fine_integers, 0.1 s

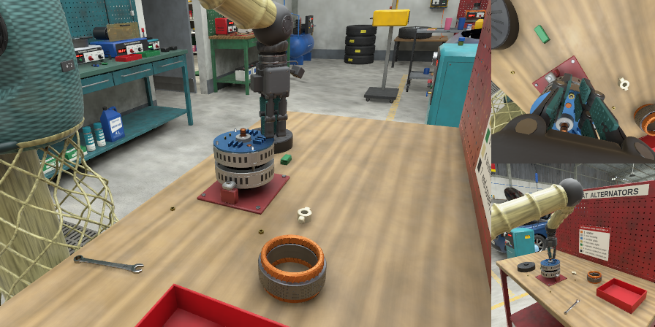R 787 -173 150, 0 -1 -100, 34 -94 1, 17. Camera 802 -954 424, -10 90 -42, 100 9 -4
78699,-17265,15017,30887,5418,-10,1742

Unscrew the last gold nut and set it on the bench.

78733,-17782,14973,31304,-1717,60,1744
